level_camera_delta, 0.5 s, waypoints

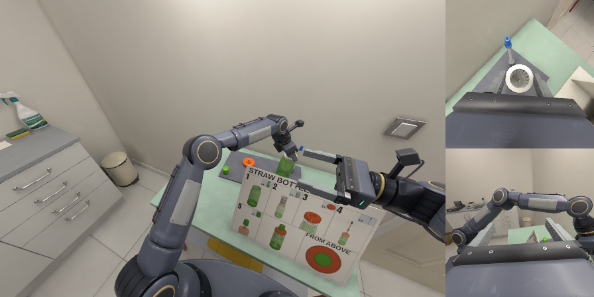R 210 286 249, -87 7 48, 48 2 87, 110. L 322 490 509, 56 82 12, 22 -1 -98, 59. Base. Camera 686, 0 67 75, 100 0 0

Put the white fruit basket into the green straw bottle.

R500500500500500500500 L499505501500500500511 B500500500
